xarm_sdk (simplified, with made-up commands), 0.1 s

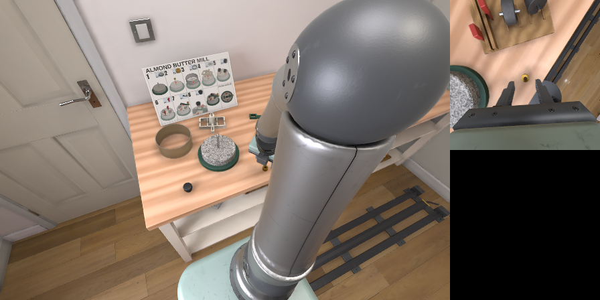R 325 -180 56, 14 -21 -97, -82 -57 0, 44. Camera 3 120 628, 58 -25 -77, -40 -92 0
arm.set_servo_cartesian([325.0, -179.6, 56.1, 179.9, -14.5, -54.9])
arm.set_gripper_position(340)

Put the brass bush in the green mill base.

arm.set_servo_cartesian([325.1, -181.9, 51.1, 179.9, -14.5, -52.9])
